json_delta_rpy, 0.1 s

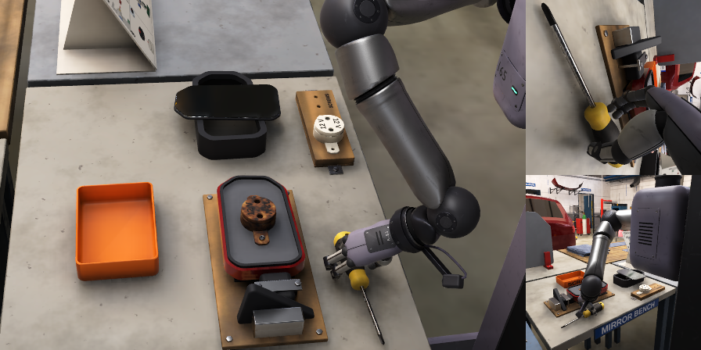R 323 58 19, 3 -44 -90, 100 5 1, 46, tips 13 10 104, 20 68 105, 5 69 106, -8 34 54. Base. Camera 665 871 969, -17 -73 -67, -98 18 6

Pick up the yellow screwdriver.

{"arm": {"position": {"x": 0.3, "y": -0.4, "z": 7.2}, "rotation": {"roll": 1.0, "pitch": 0.2, "yaw": 0.0}}}
